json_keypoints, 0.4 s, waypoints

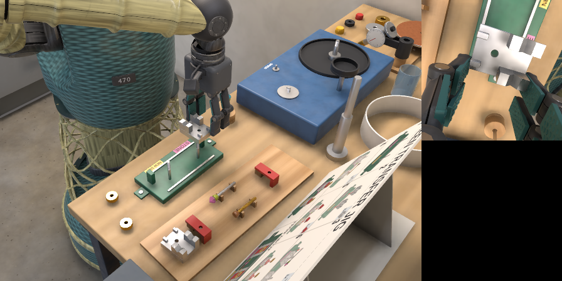R 471 131 102, 0 0 -100, -88 -48 0, 55. Camera 1137 -105 697, -68 25 -68, 34 94 1
{"arm": {"points": [471.1, 131.2, 222.3, 504.3, 149.1, 102.4, 438.2, 113.4, 102.3]}}

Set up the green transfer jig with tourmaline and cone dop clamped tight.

{"arm": {"points": [471.5, 130.2, 212.7, 499.9, 145.4, 92.7, 443.3, 114.8, 92.7]}}
